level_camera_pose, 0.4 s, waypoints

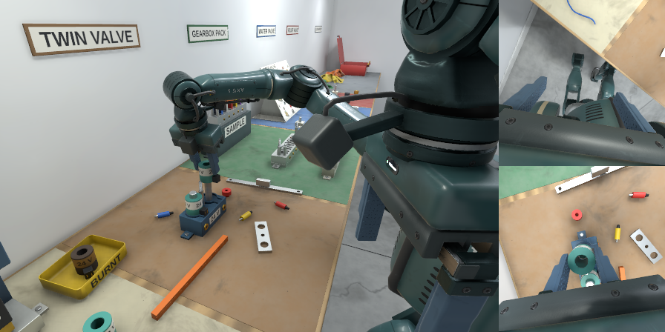R -105 312 618, 13 95 28, 91 0 -42, 40. L 125 195 177, 0 100 0, 2 0 100, 110. Base. Camera 453, 0 45 89, 100 0 0
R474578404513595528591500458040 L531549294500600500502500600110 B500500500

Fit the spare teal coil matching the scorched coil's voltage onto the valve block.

R474581404513595528591500458033
